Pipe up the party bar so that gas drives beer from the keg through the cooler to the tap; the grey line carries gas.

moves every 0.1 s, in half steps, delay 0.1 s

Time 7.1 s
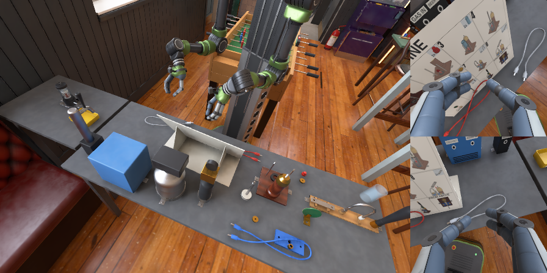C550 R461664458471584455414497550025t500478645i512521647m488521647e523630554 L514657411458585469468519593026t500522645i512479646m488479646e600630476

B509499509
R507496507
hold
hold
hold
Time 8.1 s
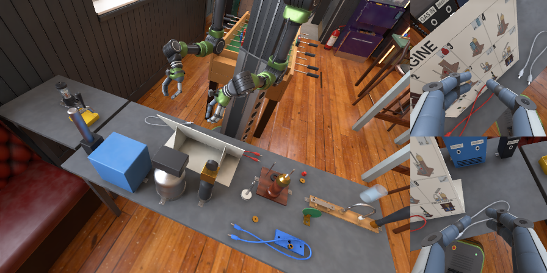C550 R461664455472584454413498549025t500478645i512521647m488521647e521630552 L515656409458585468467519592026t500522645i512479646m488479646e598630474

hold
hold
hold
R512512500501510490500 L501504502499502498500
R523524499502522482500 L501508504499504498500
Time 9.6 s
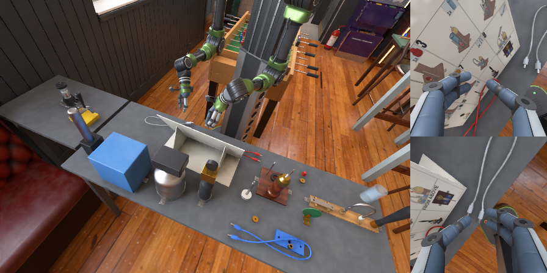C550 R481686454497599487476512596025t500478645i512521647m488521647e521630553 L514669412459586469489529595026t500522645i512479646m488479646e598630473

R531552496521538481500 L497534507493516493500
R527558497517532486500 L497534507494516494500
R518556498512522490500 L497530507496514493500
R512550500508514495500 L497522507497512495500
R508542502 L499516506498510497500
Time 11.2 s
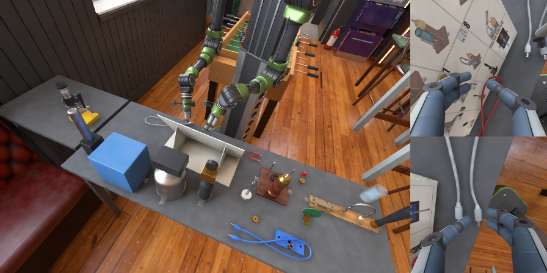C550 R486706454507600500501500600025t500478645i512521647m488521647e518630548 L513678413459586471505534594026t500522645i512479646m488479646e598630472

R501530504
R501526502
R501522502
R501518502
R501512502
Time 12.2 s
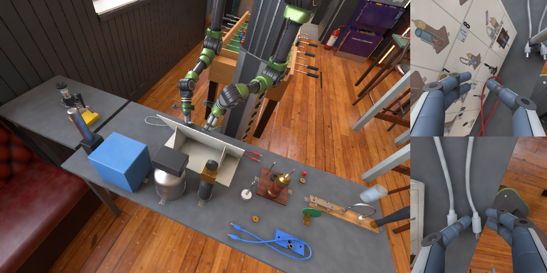C550 R486713455507600500501500600025t500478645i512520646m488521647e518630547 L513678413459586471505534594026t500522645i512479646m488479646e597630472

R502502506
Ri500502501
hold
R501502504500502500500i500503501
Ri500504501
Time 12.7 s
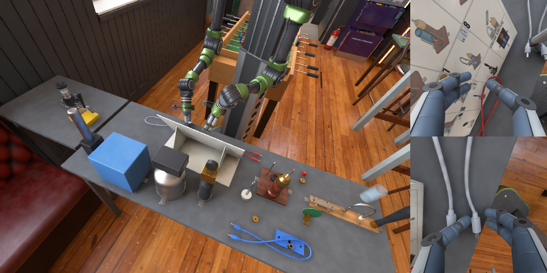C550 R486713455507600500501500600025t500478645i512519646m488521647e518630547 L513678413459586471505534594026t500522645i512479646m488479646e597630472

hold
Rt500504500i500498501m500496500
R502502503i500497501m500495500
Rt500505500i500496501m500495500
R502504503t500505500i500495500m500495500
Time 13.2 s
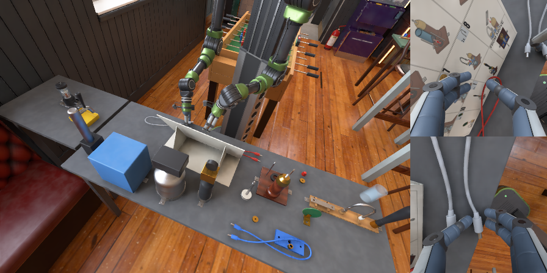C550 R486713456506600500502500600019t500482645i512518647m488517647e518630547 L513678413459586471505534594026t500522645i512479646m488479646e597630472

Rt500505500i500495500m500495500
Rt500502500i500495500m500495500
Rt500499500i500495500m500500499
Ri500495500m500500499
Ri500495500
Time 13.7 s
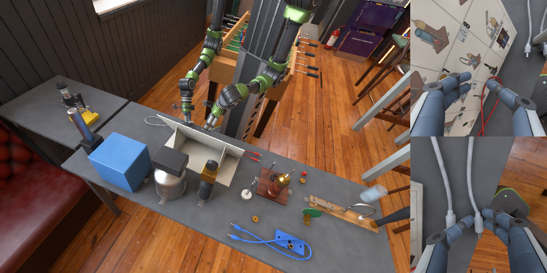C550 R486713456506600500502500600014t500483646i512513646m488515647e518630547 L513678413459586471505534594026t500522645i512479646m488479646e597630472

Ri500495500
Ri500495500
Ri500495500
hold
Rt500508497i500495498m500494498
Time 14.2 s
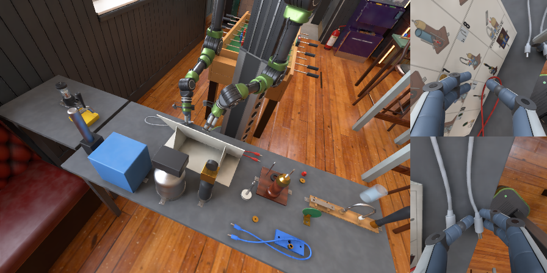C550 R486713456506600500502500600012t500483646i512509647m488515646e518630547 L513678413459586471505534594026t500522645i512479646m488479646e597630472

Rt500525487i500482491m500481492
Rt500538474i500471482m500470483
R500498500499498498500t500539471i500467479m500467480 L502502503502500499500
R496478501498498487500 L501520516511498495500
R489452498500498474500t500536474 L501542531521496491500
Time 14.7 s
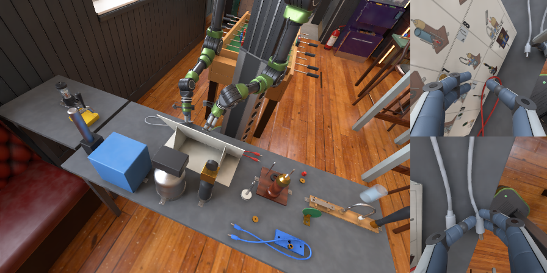C550 R486712456508600500501500600005t500489642i512508646m488514646e518630547 L513679414460587472505532594026t500522645i512479646m488479646e597630472

R479422497500498460500 L499562546530494488500
R468402499501496450500 L496574553533494485500
R454390503501496442500 L489576557535494484500
R443386508501494440500 L479572556533494481500
R429388515503492443500t500517489i500483489m500482490 L463558560527496480500
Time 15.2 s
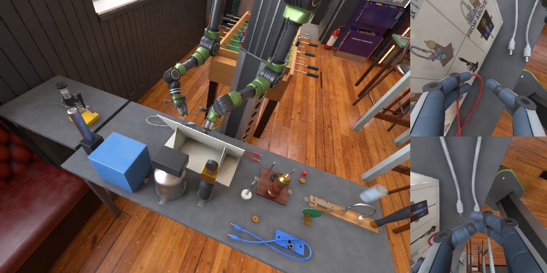C550 R479692455543590501499500600000t500507632i512492637m488496637e509629538 L511695425471595492502509600026t500522645i512479646m488479646e592630467

R420394521502490448500t500515491i500486492m500486493 L445540562521496477500
R429418520503492460500t500484514i500511510m500511510 L443522556511498481500
R458452513501496476500t500485513i500512509m500509509 L462508537
Rt500488510m500507507 L485500517502500496500
R502494503t500498502i500499500m500500501
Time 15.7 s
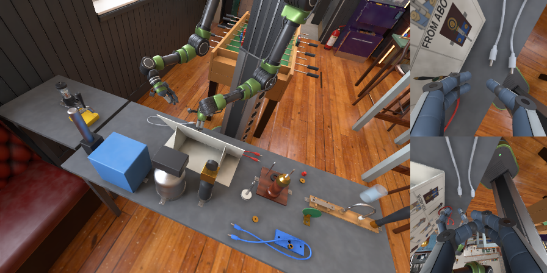C550 R467677458566575504494500600000t500506639i512496643m488501645e496625530 L502700435483599501501499600026t500522645i512479646m488479646e584630462

Rt500497502i500501500m500496498
Rt500492504i500505502m500501500
Rt500489506i500507504m500504502
Rt500489505
Ri500508504m500504502
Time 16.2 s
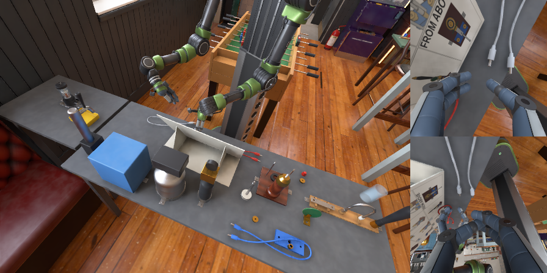C550 R468677458566575504494500600000t500506639i512496643m488501645e495625530 L502700435483599501501499600026t500522645i512479646m488479646e584629462

Rt500488505m500504502
hold
Rt500489504
Rm500505502
Ri500509505
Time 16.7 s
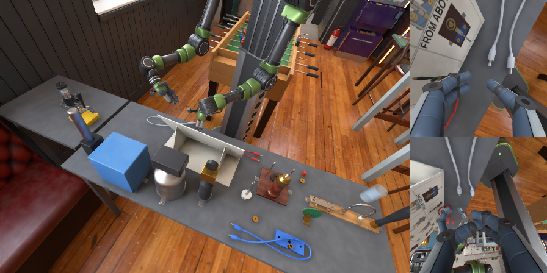C550 R468677459566575504494500600000t500504638i512494642m488500645e495625530 L502700435483599501501499600026t500522645i512479646m488479646e584630462

R508504497500502507500t500488505i500512506m500508503 L504500507498502501500
R517514489501506521500t500480505i500520507m500515504 L509500513497506502500
R532526479501510535500t500473505i500528507m500523504 L518500524493512504500
R544534472502512547500t500471505i500531507m500525504 L525500531489516505500
R553540463501514552500m500515501 L530500542486522507500
R558544457501516557500t500490501i500512501 L537502553481526508500
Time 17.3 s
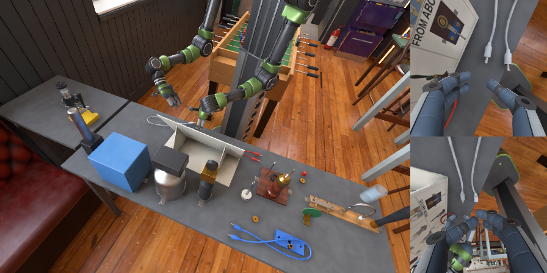C550 R472682454549587502500498600021t500480642i512517648m488521649e506628535 L505700439481598498508504600026t500522645i512479646m488479646e589630466

R560546456499516553500t500498501m500501499 L538502559479528509500
R559546455501516549500i500500499m500499499 L541502559479530509500
R553546461500514540500t500501502 L538502554481528508500
R543550467501510531500t500502501i500499499 L534502549482526505500
R529552479499506520500 L526502540483520504500
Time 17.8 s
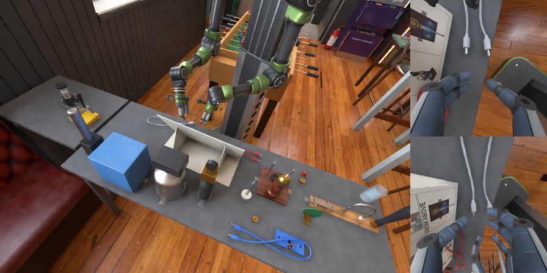C550 R484692445514599500512499599030t500475644i512523648m488522648e515629540 L513701450473596488528519594026t500522645i512479646m488479646e603629471

R517548486499504513500m500499499 L521502532488516503500
R508542495t500501501 L515502523492510503500
R504534499 L511502517494508502500
R503522501 L506500513
Ri500499499
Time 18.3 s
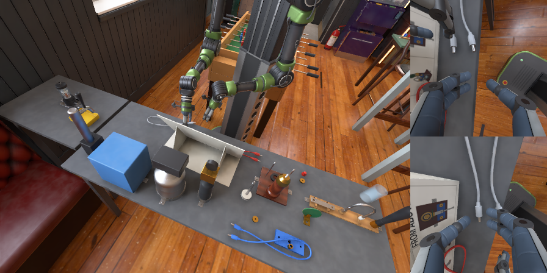C550 R486702442507600499514500599027t500477645i512522648m488521647e515629539 L516701456470594483537528589026t500522645i512479646m488479646e609629472

R501502502
hold
hold
R499512503499502503500
R497526502499504503500
R499536503
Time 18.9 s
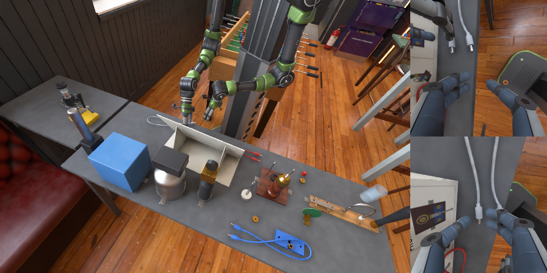C550 R486704442506600499515500599027t500477645i512521647m488521647e515629539 L517701456470594483538528588026t500522645i512479646m488479646e609629472

R498536501
R501534502
R501530502
R501524502
R501516502
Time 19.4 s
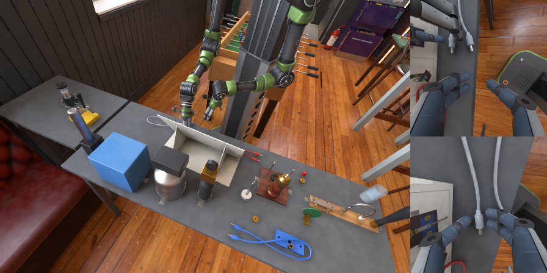C550 R486712443506600499516500599027t500477645i512521647m488521647e514629537 L517701456470594483538528588026t500522645i512479646m488479646e609629472

R501508502
R501504502
R501504502
hold
hold
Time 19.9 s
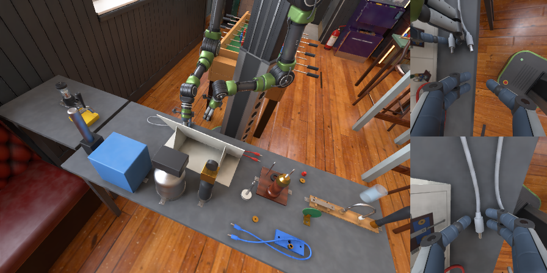C550 R486713442505600499516500599026t500478645i512521646m488521647e514629537 L517701456470594483538528588026t500522645i512479646m488479646e609629472

Rt500504501i500496501m500495500
hold
Rt500505500m500495500
Rt500506500i500495500m500495500
Rt500506500i500494500m500495500
Rt500506500m500495500
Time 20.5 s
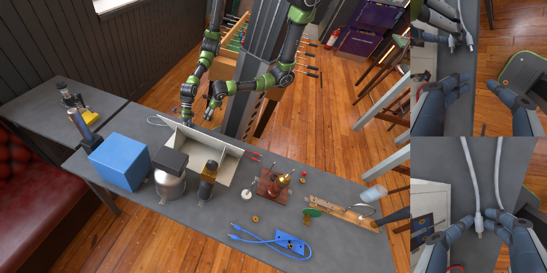C550 R486713442505600499516500599015t500484646i512518647m488515647e514629537 L517701456470594483538528588026t500522645i512479646m488479646e609629472

Rt500501500i500495500m500499500
Ri500495500
Ri500495500
Ri500495500
Ri500495500
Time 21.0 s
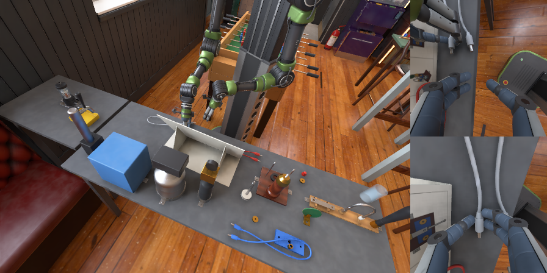C550 R486713442505600499516500599012t500485646i512513647m488515647e514629537 L517701456470594483538528588026t500522645i512479646m488479646e609629472

Ri500495500
Rt500509496i500494497m500492497
Rt500526486i500481490m500479490
Rt500539473i500470482m500468482
Rt500541469i500467480m500464479
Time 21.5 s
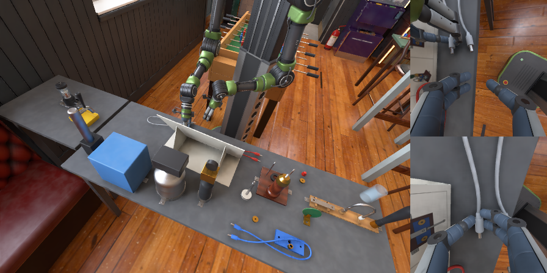C550 R486713442505600499516500599007t500488644i512510646m488514647e514629537 L517701456470594483538528588026t500522645i512479646m488479646e609629472

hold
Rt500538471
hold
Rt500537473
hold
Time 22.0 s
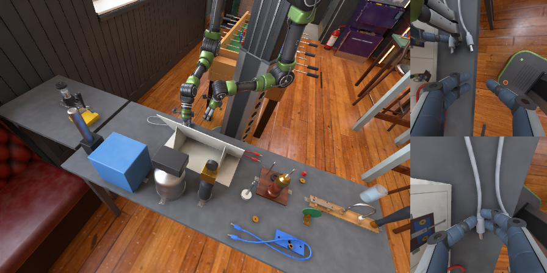C550 R486713442505600499516500599006t500490642i512511646m488515647e514629537 L517701456470594483538528588026t500522645i512479646m488479646e609629472

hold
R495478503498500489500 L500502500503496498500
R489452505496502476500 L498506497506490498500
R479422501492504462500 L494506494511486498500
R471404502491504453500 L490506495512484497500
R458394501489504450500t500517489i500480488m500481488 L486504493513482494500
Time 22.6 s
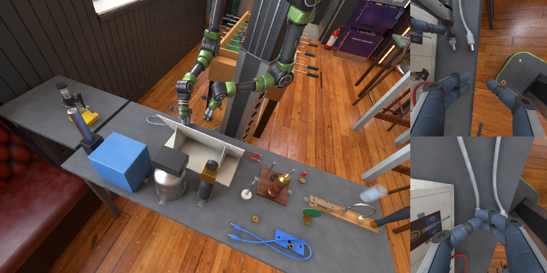C550 R484705442520598496518500598000t500509632i512495638m488495638e512629537 L516702455472595485533524591026t500522645i512479646m488479646e607629472

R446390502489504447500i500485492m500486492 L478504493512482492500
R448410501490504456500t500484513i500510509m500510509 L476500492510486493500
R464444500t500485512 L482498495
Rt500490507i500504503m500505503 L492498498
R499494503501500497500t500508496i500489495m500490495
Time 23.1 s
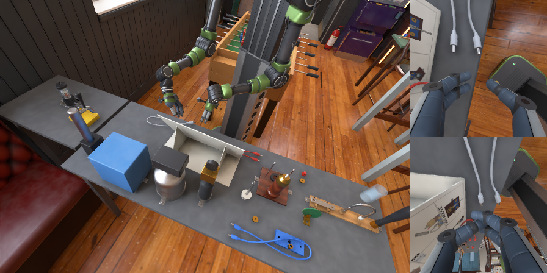C550 R475686442548587489521501598000t500507637i512496643m488497642e505627533 L512703454478597490524515596026t500522645i512479646m488479646e601630470

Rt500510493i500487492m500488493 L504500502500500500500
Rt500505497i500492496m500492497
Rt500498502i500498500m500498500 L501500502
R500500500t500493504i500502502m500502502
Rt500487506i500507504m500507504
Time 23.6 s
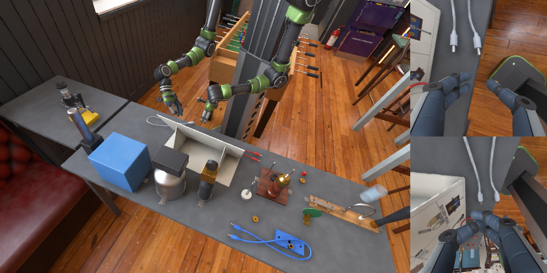C550 R475686442549586489521501598000t500508637i512496643m488496643e505627533 L512703454478597490524515596026t500522645i512479646m488479646e600630470

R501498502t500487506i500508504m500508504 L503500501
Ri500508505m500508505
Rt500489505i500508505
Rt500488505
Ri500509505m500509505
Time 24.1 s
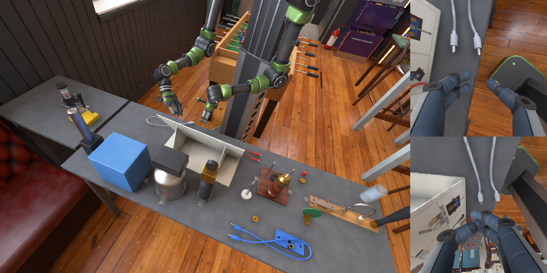C550 R475686442549587489521500598000t500505637i512494643m488494643e505627533 L512703454478597490524515596026t500522645i512479646m488479646e601630470

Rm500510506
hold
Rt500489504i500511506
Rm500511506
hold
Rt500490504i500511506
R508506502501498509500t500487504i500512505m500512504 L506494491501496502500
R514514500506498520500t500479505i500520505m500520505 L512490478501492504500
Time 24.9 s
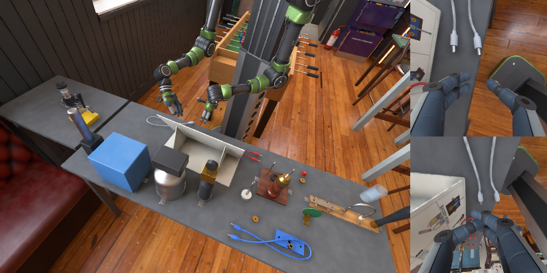C550 R475686442549587489521501598000t500503636i512496645m488497646e505627533 L512703454478597490524515596026t500522645i512479646m488479646e601630470

R524522501509496532500t500472505i500527505m500526505 L518484462503488508500
R532528498512494540500t500474505i500526504m500525504 L520482451502486511500
R536534500514494543500i500514500m500513500 L517480446502484511500
R537538498513494542500t500496502i500505499m500505499 L514480445504482509500
R533540500511494536500t500500502i500501499m500501499 L507480445504482509500
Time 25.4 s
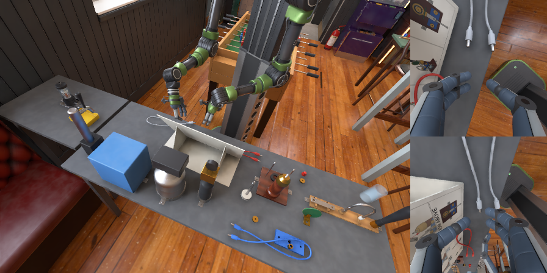C550 R480692442525597498517497598030t500475641i512522650m488522650e512629536 L515700445473596490514514598026t500522645i512479646m488479646e603629473

R529540498508494531500t500501502i500500499m500500499 L504482445504482509500
R523540499508496523500m500499498 L499482451504484509500
R519536500506498517500t500501501i500499498 L496484457504486509500
R512530500t500501501i500499499 L495488467503488508500
R507526503501500504500t500501501 L495490474502490506500
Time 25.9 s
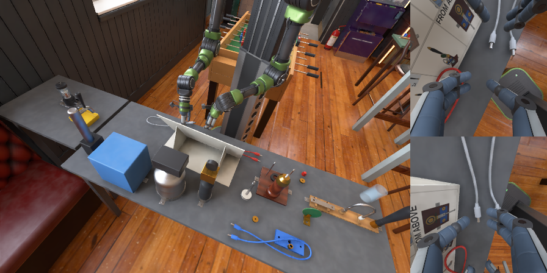C550 R485701442506600505515494599028t500476644i512522648m488522648e514629536 L515696433467594490501511599026t500522645i512479646m488479646e601629474

R504516502499500503500t500501501 L497494485
hold
Ri500500499
Rt500501501m500499499
hold
R501500502
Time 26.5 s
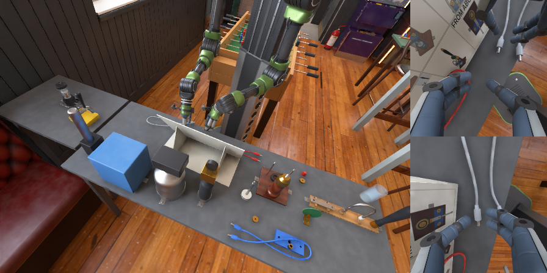C550 R485704442504600505515494599026t500478646i512521647m488521647e514629536 L515695431466593489497511599026t500522645i512479646m488479646e600630474

R501510502
R500522500
R500532500
R501536502
R501534502
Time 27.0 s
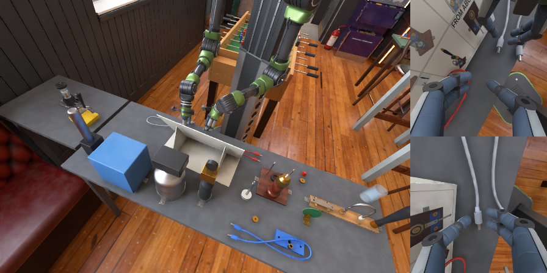C550 R485708442504600505515494599026t500478646i512521647m488520647e514629535 L515695431466593489497511599026t500522645i512479646m488479646e600630474

R501530502
R501524502
R501518502
R501512502
hold
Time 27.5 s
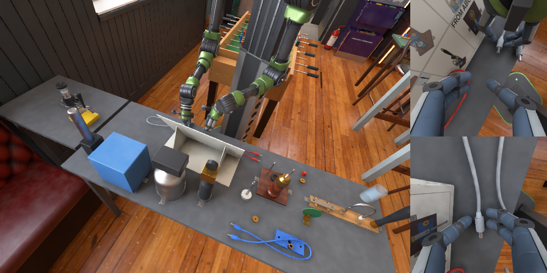C550 R485713441504600505515495599024t500480645i512521647m488520647e513628533 L515695431466593489497511599026t500522645i512479646m488479646e600629474

hold
Rt500497501
hold
Rt500496501
R503506508498500501500t500495501
R501506509491500501500t500495502
R503504508491500501500t500495502
